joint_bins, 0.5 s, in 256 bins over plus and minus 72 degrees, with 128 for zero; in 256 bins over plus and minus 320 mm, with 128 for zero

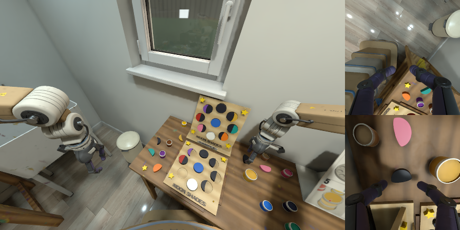R joints 93 47 -123 86 -59 3 -17, 397 -399 48, 0 0 -100, -83 55 0, 57, tips 0 -37 146, 0 37 147. L joints 109 47 -118 127 -71 1 -6, 308 300 147, 0 0 -100, 99 13 0, 27, tips 0 22 146, 0 -21 147. Torso joints 569. Base. Camera 101 0 623, 72 1 -69, 1 -100 0

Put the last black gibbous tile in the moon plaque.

127 126 126 126 131 129 114 115 128 128 128 128 128 128 128 128 128 128 128 128 128 54 128 128 128 128 128 128 128 128 128 128
